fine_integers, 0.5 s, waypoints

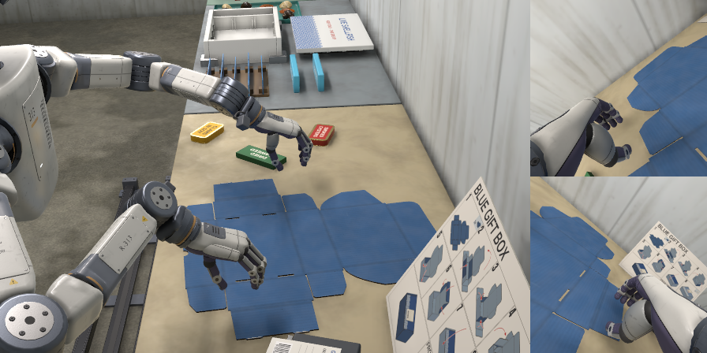R 482 -221 82, 18 0 -98, 98 0 18, 42, tips 15 18 125, 21 75 125, 4 75 125, -12 76 122, -27 78 109. L 637 217 82, 17 0 -99, -99 -1 -17, 41, tips 15 -19 124, 21 -75 125, 4 -75 125, -12 -76 122, -28 -77 109. Base. Camera 467 -1241 843, 6 88 -48, 99 -9 -4
48211,-22091,8240,21301,21247,1884,4220,1490,1790,12476,2097,7522,12525,409,7499,12548,-1242,7587,12174,-2733,7763,10908,63691,21694,8227,-21373,21261,-1870,4126,1524,-1856,12431,2093,-7486,12523,379,-7478,12535,-1238,-7563,12167,-2762,-7744,10940,0,0,0

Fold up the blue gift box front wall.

48177,-22123,8225,21303,21251,1906,4198,1484,1776,12472,2093,7454,12534,409,7572,12520,-1245,7569,12171,-2716,7835,10914,63667,21636,8229,-21365,21256,-1860,4139,1504,-1833,12431,2092,-7504,12525,385,-7506,12491,-1241,-7623,12162,-2769,-7823,10886,-105,-2305,406
